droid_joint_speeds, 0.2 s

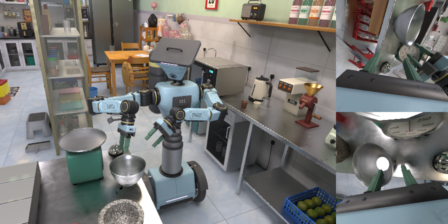R joints 98 80 -81 112 -104 98 -70, 421 -469 134, 28 -24 -93, -95 -18 -24, 50. L joints 85 -12 -81 79 -109 48 -75, 389 -315 126, 16 -78 -61, 12 -60 80, 64. Torso joints 134. Camera 1404 -670 780, -84 37 -41, 38 92 4

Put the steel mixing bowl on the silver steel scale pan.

[-0.18, 0.00, -0.08, -0.08, -0.13, -0.23, 0.00, 0.55, 0.00, 0.00, 0.00, -0.01, 0.01, 0.00, -0.01, 0.42, 0.000]
